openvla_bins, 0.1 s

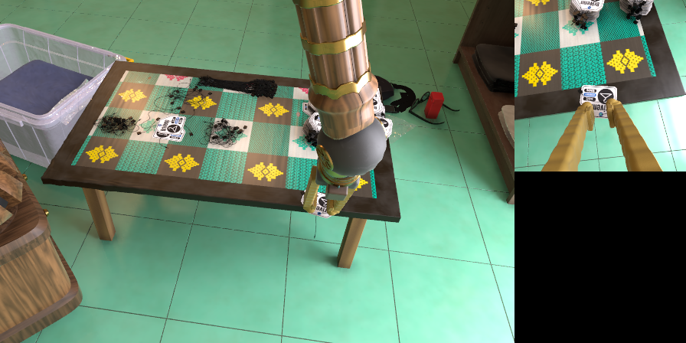R 136 65 928, 1 33 94, 99 11 -5, 23. Camera 737, 4 -70 -71

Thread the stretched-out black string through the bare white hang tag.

128 125 119 128 128 128 41
